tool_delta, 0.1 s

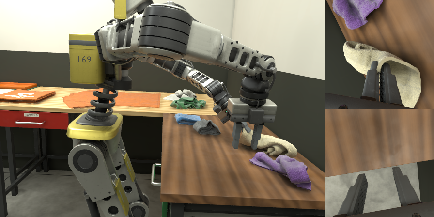R 232 241 670, 0 99 13, 100 0 4, 40. L 344 302 992, 61 71 -36, -40 67 63, 4. Base. Camera 1184, 1 22 97, 100 -5 0

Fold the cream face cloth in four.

R503502497499509500500 L494483479493507485502 B500500500
